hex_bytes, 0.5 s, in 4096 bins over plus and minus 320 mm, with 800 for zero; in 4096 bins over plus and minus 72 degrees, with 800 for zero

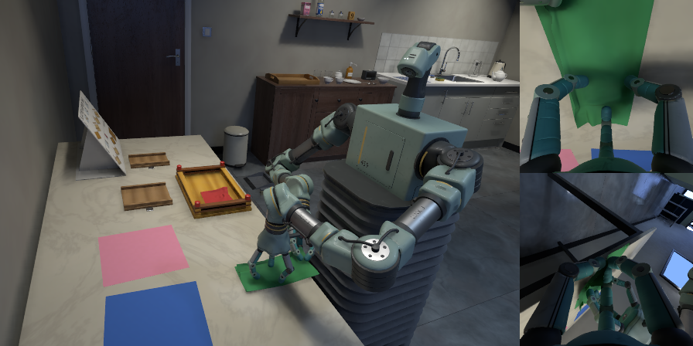R 195 678 859, 5 60 -80, 4 -80 -60, 4, tips 0 -10 146, 9 5 147, -9 5 147. L 90 678 780, 0 100 0, 80 0 -60, 60, tips 0 38 147, 33 -19 147, -33 -19 146. Base. Camera 693, 4 43 90, 100 -9 0

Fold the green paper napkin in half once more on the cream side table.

8007FD7FE800800800FFF8008088017DB7E77FF82D7E98038008008008008008009268008008007FE7FA7FB800800800800800800
